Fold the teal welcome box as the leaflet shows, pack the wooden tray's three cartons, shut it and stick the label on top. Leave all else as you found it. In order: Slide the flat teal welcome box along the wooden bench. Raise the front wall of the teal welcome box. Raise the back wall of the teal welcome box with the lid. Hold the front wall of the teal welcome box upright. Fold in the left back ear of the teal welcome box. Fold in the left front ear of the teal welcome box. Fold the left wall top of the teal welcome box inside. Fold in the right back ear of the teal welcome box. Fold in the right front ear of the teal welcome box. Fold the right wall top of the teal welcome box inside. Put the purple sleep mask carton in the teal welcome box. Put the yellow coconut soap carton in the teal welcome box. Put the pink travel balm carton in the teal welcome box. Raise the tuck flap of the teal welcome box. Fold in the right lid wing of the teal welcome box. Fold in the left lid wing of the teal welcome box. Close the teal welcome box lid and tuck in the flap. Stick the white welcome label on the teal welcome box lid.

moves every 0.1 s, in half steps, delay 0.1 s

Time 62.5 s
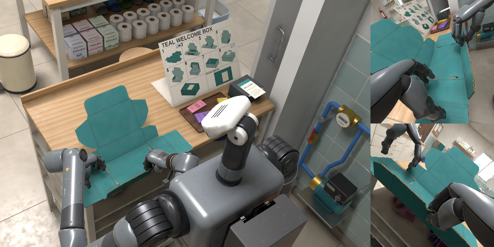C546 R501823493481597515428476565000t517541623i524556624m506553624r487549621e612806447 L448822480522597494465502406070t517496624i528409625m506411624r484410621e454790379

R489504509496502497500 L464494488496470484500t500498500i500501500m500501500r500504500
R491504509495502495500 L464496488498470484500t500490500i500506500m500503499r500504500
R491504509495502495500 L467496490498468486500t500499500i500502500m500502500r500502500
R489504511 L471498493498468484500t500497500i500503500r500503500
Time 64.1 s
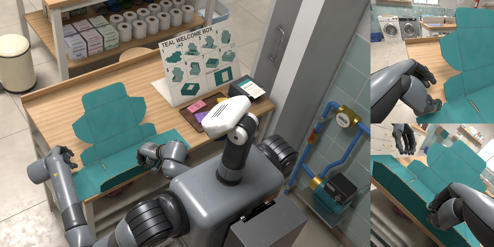C546 R495823498489599506429488569000t517541622i524556624m506553624r487550621e600807457 L424824499552578533554500416033t517476623i526428624m506425624r485424621e462796387

L498502502
hold
R500512502m500489494r500493496
hold
hold
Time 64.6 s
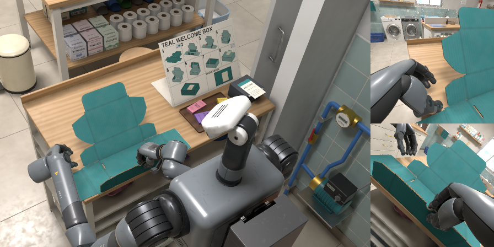C546 R495823498489599506429487569000t517541622i524556624m506553624r487550621e600807457 L423824499551579534555500416040t517482623i526425625m506425625r485424621e462796389

L500500500
hold
hold
hold
L516508514498498500500
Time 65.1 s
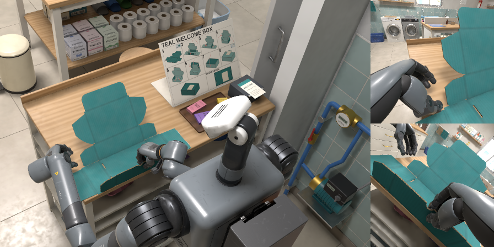C546 R495823498489599506429487569000t517541622i524556624m506553624r487550621e600807457 L424824499551579534555501416040t517482623i526425625m506425625r485424621e463796389

L535516526
L544518531499498504500
L543516525497498506500
L540508499497498506500
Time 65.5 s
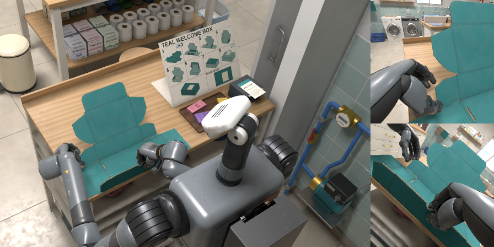C546 R495823498489599506429487569000t517541622i524556624m506553624r487550621e600807457 L431827504549580534556500417040t517482623i526425625m506425625r485424621e465798391

L535502472497498504500
L533500458495500507500
L535500459495502509500i500501500
L539498469494504517500
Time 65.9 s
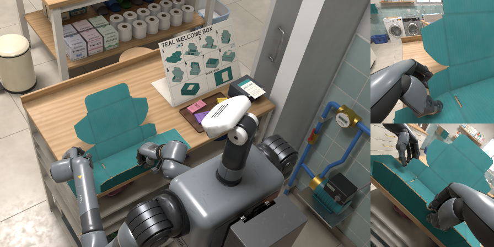C546 R495823498489599506429487569000t517541622i524556624m506553624r487550621e600807457 L439827498545584531557501418041t517482623i526423625m506425625r485424621e470801385

L544496479493506525500t500498500i500501500m500503500r500503500
L550494494492506531500t500497500i500502500m500501500r500505500
L552494510494506535500t501486498i499508499m500504499
L552498526496506537500t502475494i499514497m500506498r500503500
